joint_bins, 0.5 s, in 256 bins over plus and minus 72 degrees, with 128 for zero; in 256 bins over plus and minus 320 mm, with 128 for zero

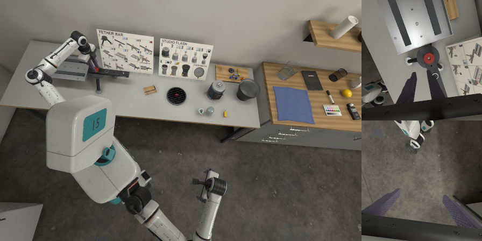R joints 122 89 -102 117 -80 108 -86, 329 -430 253, 0 0 -100, 90 43 0, 128. L joints 40 95 -34 82 92 -97 -69, 342 626 207, 0 0 -100, 85 53 0, 31. Torso joints 383. Base. Camera 168 -245 1218, 33 17 -93, 71 -69 12

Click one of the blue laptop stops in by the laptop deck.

128 128 128 128 128 128 128 255 128 127 128 128 128 128 128 61 128 148 127 120
